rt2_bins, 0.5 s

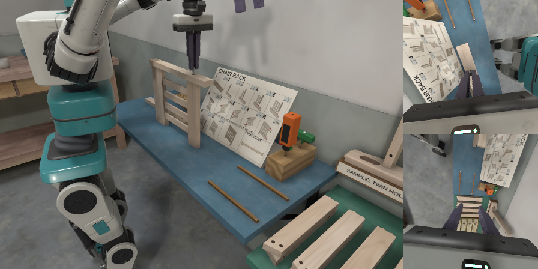R 447 -350 540, 17 -14 -98, 96 23 14, 48. L 422 -50 334, 0 0 -100, -100 -8 0, 8. Base. Camera 97 -910 563, 34 81 -49, 92 -38 1

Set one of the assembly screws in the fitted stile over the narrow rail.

0 128 128 128 128 128 128 160 128 128 126 128 128 128 214 128 128 128
